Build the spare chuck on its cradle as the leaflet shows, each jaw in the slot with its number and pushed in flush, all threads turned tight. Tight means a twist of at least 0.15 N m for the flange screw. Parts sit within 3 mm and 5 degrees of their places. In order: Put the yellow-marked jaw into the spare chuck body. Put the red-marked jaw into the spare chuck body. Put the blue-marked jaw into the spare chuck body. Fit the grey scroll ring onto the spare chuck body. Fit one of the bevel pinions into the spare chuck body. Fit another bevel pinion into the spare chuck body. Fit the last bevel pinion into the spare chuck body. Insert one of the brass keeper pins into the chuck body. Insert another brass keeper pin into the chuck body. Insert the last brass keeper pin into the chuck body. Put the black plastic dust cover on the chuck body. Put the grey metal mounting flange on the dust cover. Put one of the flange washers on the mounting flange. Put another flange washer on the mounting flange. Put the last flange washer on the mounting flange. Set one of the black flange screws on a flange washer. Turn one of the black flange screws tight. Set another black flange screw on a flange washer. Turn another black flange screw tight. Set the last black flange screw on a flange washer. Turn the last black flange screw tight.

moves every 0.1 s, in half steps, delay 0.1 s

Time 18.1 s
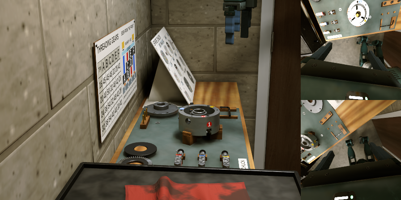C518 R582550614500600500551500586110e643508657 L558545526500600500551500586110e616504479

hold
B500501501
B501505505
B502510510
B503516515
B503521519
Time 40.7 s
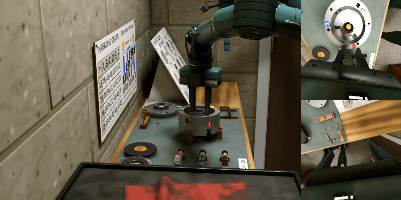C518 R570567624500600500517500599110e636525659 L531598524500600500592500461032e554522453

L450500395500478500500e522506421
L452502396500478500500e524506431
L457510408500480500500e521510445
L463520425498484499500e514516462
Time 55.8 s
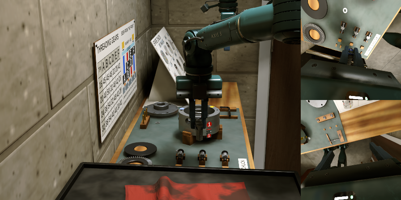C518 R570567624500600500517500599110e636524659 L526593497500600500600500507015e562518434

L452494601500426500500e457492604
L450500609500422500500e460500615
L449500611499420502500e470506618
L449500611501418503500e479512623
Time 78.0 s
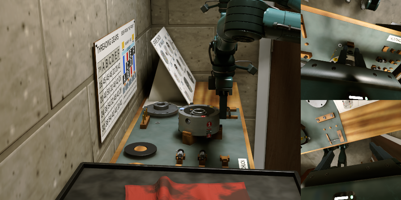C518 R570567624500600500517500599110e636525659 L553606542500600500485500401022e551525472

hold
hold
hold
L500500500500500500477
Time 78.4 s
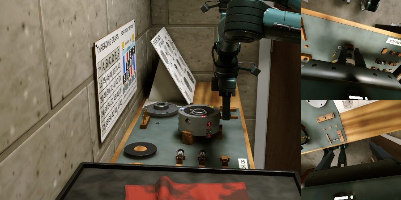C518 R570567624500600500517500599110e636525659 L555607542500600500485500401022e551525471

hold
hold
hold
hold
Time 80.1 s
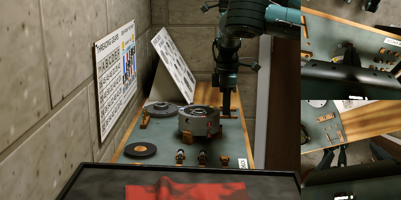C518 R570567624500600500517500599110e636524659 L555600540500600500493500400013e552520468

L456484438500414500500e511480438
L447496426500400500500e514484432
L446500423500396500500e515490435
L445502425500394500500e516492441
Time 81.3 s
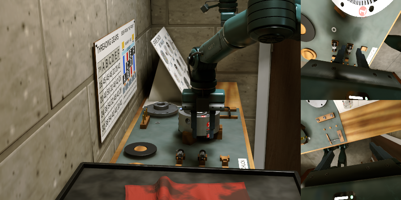C518 R570567624500600500517500599110e636524659 L533610509500600500599500485034e556522445

hold
hold
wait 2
L500508500500500500493
L500518500
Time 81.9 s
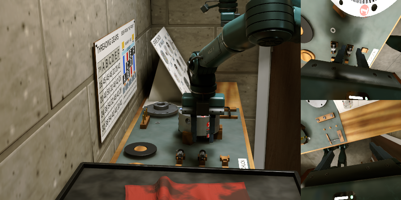C518 R570567624500600500517500599110e636524659 L533611508500600500599500485033e556523445

L500530500
L500536500
L500530500
L500520500
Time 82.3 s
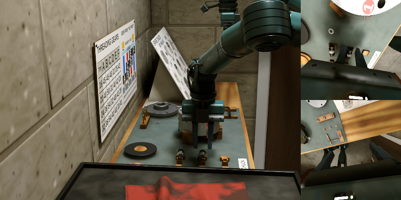C518 R570567624500600500517500599110e636524659 L533618508500600500599500485027e554527446

L500510500
hold
L500500500
L500498500500500500484
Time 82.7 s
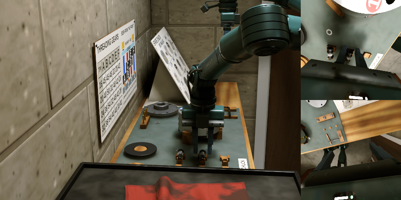C518 R570567624500600500517500599110e636524659 L533620508500600500599500485027e554527447

hold
L500500500
hold
hold
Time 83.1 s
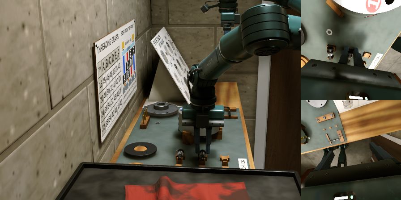C518 R570567624500600500517500599110e636524659 L533619508500600500599500485016e554527446

L500500500500500500494
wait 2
L500482500
L500462500e507476490
L500436500e512460491
L499422502
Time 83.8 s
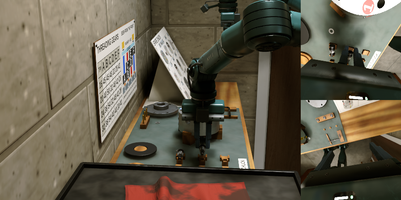C518 R570567624500600500517500599110e636524659 L533612508500600500599500485016e556522445

L498422512500498500500
L496432528500494500500
L494454553500488500500
L488472577500482500500e484486571
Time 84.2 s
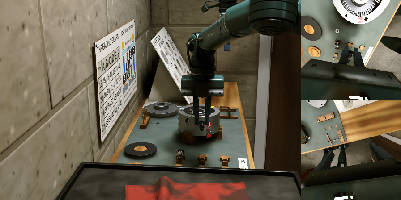C518 R570567624500600500517500599110e636524659 L532597515500600500599500490016e556516448

L484488601500476500500e480496596
L482496613500474500500e482506609
L484500617500474500500e488514614
L483500618502472501500e497518614
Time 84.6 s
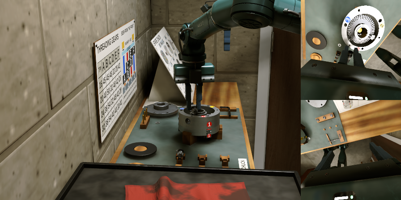C518 R570567624500600500517500599110e636524659 L529595538501600500600499509016e553517471

L482500618502472501500e506524615
L483502616501472503500e515530620
L485506608499474502500
L487514591502478501500
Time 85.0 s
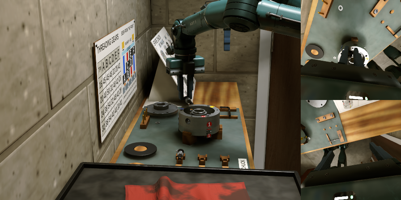C518 R570567624500600500517500599110e636524659 L525596563501600499596500529016e556524497

L490530561502486501500
L494544536501490503500
L497542514
L499532502500498500500
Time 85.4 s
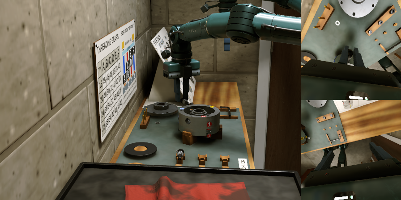C518 R570567624500600500517500599110e636524659 L524604573500600500593500537016e559533508

L498516495
hold
hold
L500500500
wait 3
L504500493
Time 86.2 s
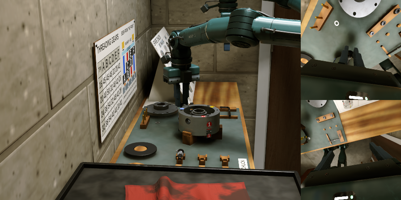C518 R570567624500600500517500599110e636524659 L524606572500600500593500537016e559534508

L508502486
L511500476e488476471
L512500470
L512500470
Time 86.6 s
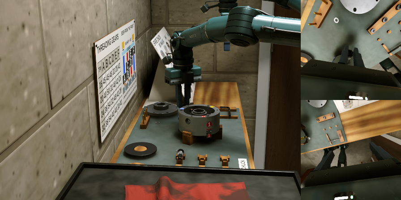C518 R570567624500600500517500599110e636524659 L526606568500600500593500537016e557530502

L511500472
L508500477
L509502480
L506502485
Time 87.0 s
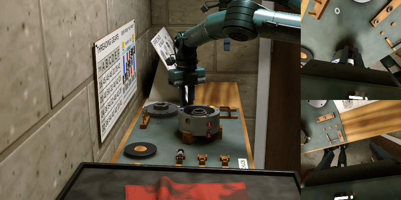C518 R570567624500600500517500599110e636524659 L528606563500600500593500537016e555527496

L503502490
hold
hold
hold
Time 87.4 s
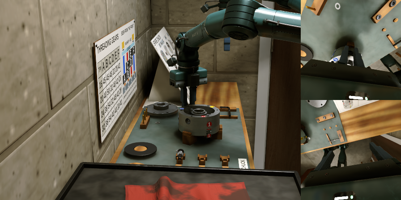C518 R570567624500600500517500599110e636524659 L528606561500600500593500537016e554527495

L501502498500500500510
L501502498500500500506
hold
hold
L500500504
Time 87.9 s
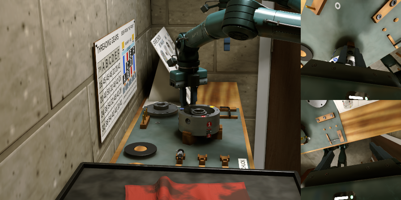C518 R570567624500600500517500599110e636524659 L529606561500600500593500537022e554527494

L496504512
L495506513
L498502508
hold
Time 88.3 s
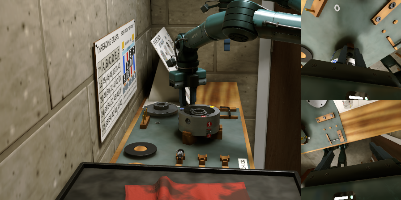C518 R570567624500600500517500599110e636524659 L528607563500600500593500537022e555529497

hold
L500500500500500500477
hold
hold
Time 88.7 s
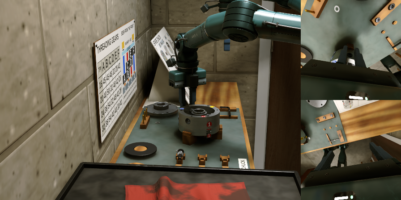C518 R570567624500600500517500599110e636524659 L528607563500600500593500537013e555528497

hold
hold
L500500496
L502500492
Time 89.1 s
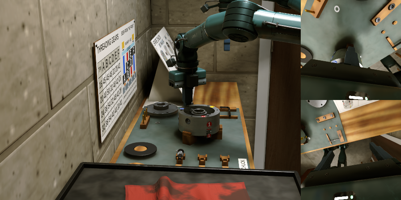C518 R570567624500600500517500599110e636524659 L528607563500600500593500537000e555528496

L503500490
L503500490
hold
L502500496
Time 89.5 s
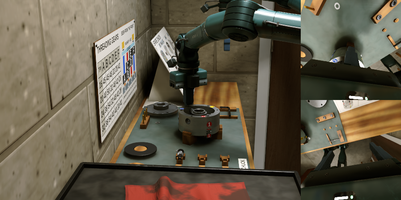C518 R570567625500600500517500599110e636524659 L529607562500600500593500537000e554528495

hold
hold
L497492505
L494484515500502500534
L493468510500504500500
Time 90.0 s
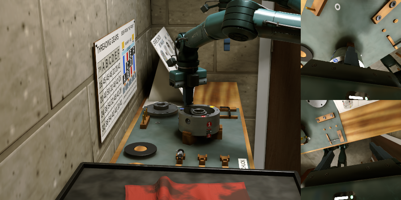C518 R570567624500600500517500599110e636524659 L528605563500600500593500537000e555528496

L493456492500506500500e502472492
L488462455500514500500e493466458
L486480422500522500500e485472426
L484492400500528500500e485478406
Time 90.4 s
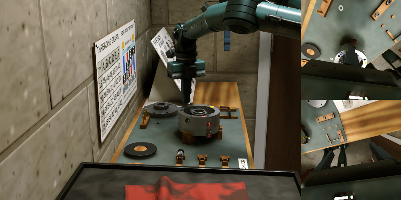C518 R570567624500600500517500599110e636524659 L526598554500600500596500527002e553522487

L481498392500530500500e490484401
L481500388498532499500e495490400
L482500390498532499500e501498402
L484504396500528500500e507500408
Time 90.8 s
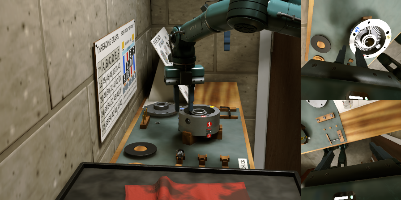C518 R570567624500600500517500599110e636524659 L522598530500600500600500503034e552519465

L484508403500526500500e511504417
L486520422498522499500e510508439
L490534442498516499500
L495548468500510500500
